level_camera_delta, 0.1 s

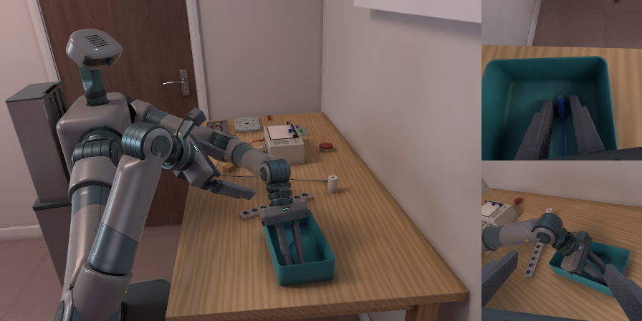R -44 390 776, 54 58 61, 48 39 -79, 128. L 102 689 795, 14 82 -55, -97 0 -25, 26. Base. Camera 712, -3 42 91, 100 7 0

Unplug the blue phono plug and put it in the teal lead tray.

R500500500500500500500 L500498501500500500500 B500500500
